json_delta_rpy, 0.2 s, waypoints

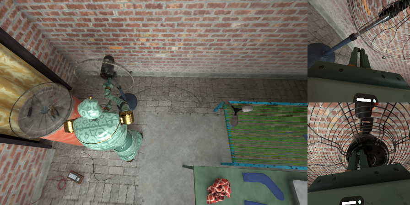R 669 0 996, 99 -16 2, 16 95 -25, 9. L 507 84 721, 93 -26 -25, -3 -74 67, 9. Base. Camera -331 -459 2359, 40 -2 -91, -14 -99 -4

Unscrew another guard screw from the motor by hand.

{"right": {"position": {"x": 0.7, "y": -0.5, "z": 0.6}, "rotation": {"roll": -27.2, "pitch": 4.1, "yaw": -1.5}, "grip": 0.00}, "left": {"position": {"x": 0.0, "y": 0.0, "z": -0.1}, "grip": 0.00}, "base": {"forward": 0.1, "left": 0.1, "turn_left": 0.0}}
